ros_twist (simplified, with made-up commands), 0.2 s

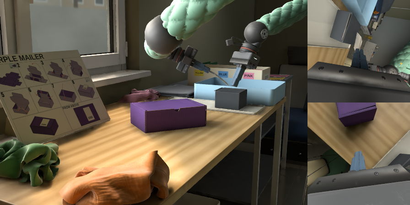R 580 42 140, 5 43 -90, 99 -11 0, 0. L 795 9 170, -55 -70 -45, -29 -34 89, 0. Base. Camera -462 1002 338, 85 -49 -19, -50 -87 0

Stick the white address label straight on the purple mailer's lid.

right_twist: {linear: {x: 0.000, y: 0.002, z: 0.000}, angular: {x: 0.00, y: 0.00, z: 0.00}}
right_gripper: {position: 0.000}
left_twist: {linear: {x: -0.123, y: 0.168, z: 0.003}, angular: {x: -0.05, y: 0.01, z: 1.13}}
left_gripper: {position: 0.000}
cmd_vel: {linear: {x: 0.000, y: 0.000}, angular: {z: 0.00}}
